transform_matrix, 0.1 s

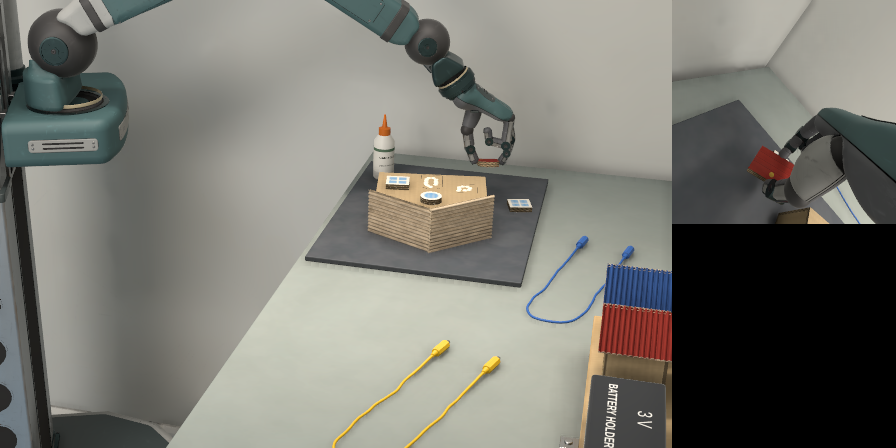R 779 -116 91, 1 1 -100, 98 -20 1, 18, tips 15 24 124, 14 71 125, 7 43 68. Base. Camera 265 -1900 762, 13 91 -40, 99 -13 1
matrix: 0.200 0.980 0.010 0.779 0.980 -0.200 0.013 -0.116 0.015 0.007 -1.000 0.091; gripper: 0.018; thumb: 0.015 0.024 0.124; index: 0.014 0.071 0.125; middle: 0.007 0.043 0.068
base: 0.000 0.000 0.000

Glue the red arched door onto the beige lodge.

matrix: 0.200 0.980 -0.004 0.736 0.980 -0.200 -0.024 -0.145 -0.024 0.001 -1.000 0.115; gripper: 0.004; thumb: 0.015 0.028 0.123; index: 0.015 0.066 0.124; middle: 0.007 0.043 0.069
